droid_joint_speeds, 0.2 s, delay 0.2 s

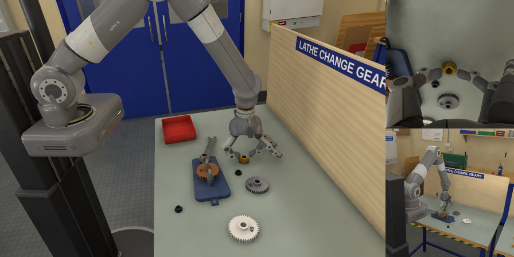R joints -17 47 -2 102 -6 36 -11, 589 140 25, 0 0 -100, 97 25 0, 31, tips 0 -28 158, 30 124 158, 0 26 160, -30 119 162. Torso joints 860. Base. Camera 544 -642 619, -15 85 -51, 99 12 -9

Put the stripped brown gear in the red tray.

[0.00, -0.39, -0.02, 0.15, -0.09, 0.28, -0.09, 0.80, 0.000, 0.000, 0.000, 0.000, 0.000, 0.000, 0.000, 0.000, 0.000, 0.000, 0.008, -0.004, -0.001, 0.000, 0.000, 0.00]
